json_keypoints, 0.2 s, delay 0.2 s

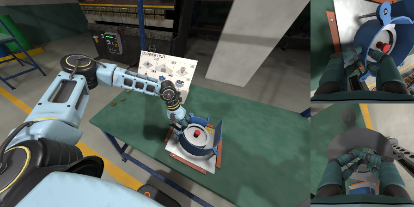R 305 -478 178, 0 0 -100, -93 35 0, 0, tips 19 -10 127, 19 -2 121, -19 18 131, -19 -17 131. L 439 45 88, 0 -43 -90, 2 -90 43, 0, tips 18 6 130, 19 -7 129, -19 -7 129, -19 6 130. Base. Head 27 46. Camera 125 35 550, 62 32 -72, 45 -89 0
{"right": {"points": [305.6, -478.1, 298.4, 314.6, -481.6, 178.3, 295.9, -474.5, 178.4], "thumb": [19.0, -9.6, 126.8], "index": [18.6, -1.7, 121.5], "middle": [-18.6, 17.9, 130.9], "ring": [-18.6, -16.6, 130.5]}, "left": {"points": [438.5, 96.8, 196.6, 439.3, 36.5, 92.4, 438.8, 54.5, 83.9], "thumb": [18.5, 6.3, 129.9], "index": [18.6, -7.1, 129.4], "middle": [-18.6, -7.4, 129.4], "ring": [-18.6, 6.2, 130.3]}, "base": [0.0, 0.0, 0.000], "head": [0.471, 0.800]}

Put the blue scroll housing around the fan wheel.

{"right": {"points": [305.3, -478.2, 299.0, 314.5, -481.5, 179.0, 295.8, -474.4, 179.0], "thumb": [18.9, 10.4, 115.0], "index": [18.6, -22.4, 106.2], "middle": [-18.6, -27.1, 97.9], "ring": [-18.6, 26.4, 97.5]}, "left": {"points": [438.4, 97.7, 181.5, 439.3, 36.6, 77.8, 438.8, 54.6, 69.1], "thumb": [19.1, -22.7, 109.9], "index": [18.6, 31.9, 97.4], "middle": [-18.6, 31.7, 96.4], "ring": [-18.6, -35.6, 91.3]}, "base": [0.1, 0.0, 0.000]}
